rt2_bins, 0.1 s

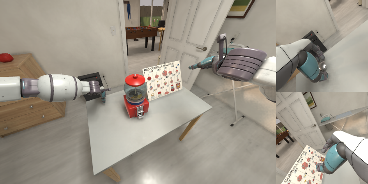R 720 -334 1142, 74 35 -57, 43 -90 0, 27, tips 21 25 153, 22 92 155, 9 54 93. L 827 317 770, 2 1 -100, -95 -32 -2, 50, tips 21 -23 153, 34 -93 155, 9 -93 154. Base. Head 0 41. Camera 227 0 1378, 75 0 -66, 0 -100 0

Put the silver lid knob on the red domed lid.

0 128 128 128 128 128 128 195 128 128 128 128 128 128 128 128 128 128 128 128 128 128 128 179 128 125 128 128 131 128 128 130 128 128 128 128 128 128
